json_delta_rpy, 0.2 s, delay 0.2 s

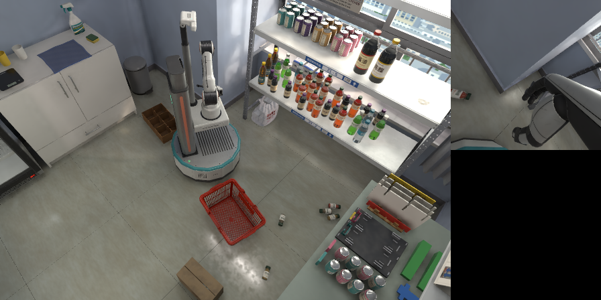R 187 366 386, 1 -18 -98, 66 74 -13, 75, tips 21 18 177, 33 115 178, 9 115 178, -14 57 94, -30 56 84. Base. Camera -311 -1592 2333, 18 56 -81, 96 -29 1

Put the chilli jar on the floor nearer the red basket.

{"base": {"forward": -4.3, "left": -6.0, "turn_left": 3.7}}
